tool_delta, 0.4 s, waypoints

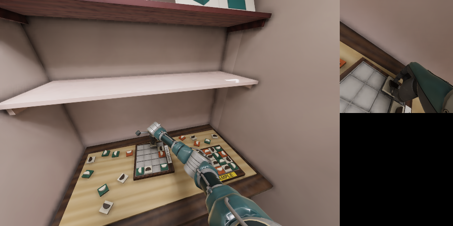R -128 619 643, 0 100 0, -21 0 98, 5, tips 16 32 124, 16 60 125, 7 45 63, -11 43 56, -22 42 51. Base. Camera 691, 0 49 87, 100 0 0

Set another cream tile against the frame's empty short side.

R499500503500500500495t501511497i501491497m500500500r500500500l500500500 B500500500
